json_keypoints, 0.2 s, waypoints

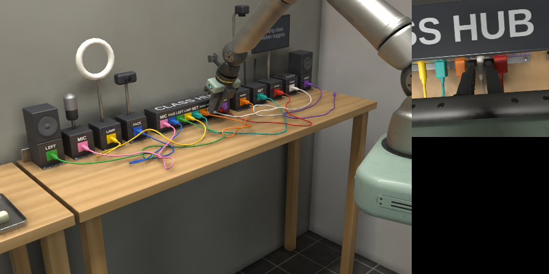R 700 -186 42, 44 -14 -89, -30 -95 0, 16. Camera -73 1084 497, 50 -79 -35, -85 -53 -3
{"arm": {"points": [647.4, -169.6, 148.5, 705.5, -169.5, 42.1, 694.8, -203.3, 42.1]}}

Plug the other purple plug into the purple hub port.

{"arm": {"points": [640.5, -168.8, 156.6, 700.3, -169.1, 51.0, 689.6, -203.0, 51.1]}}
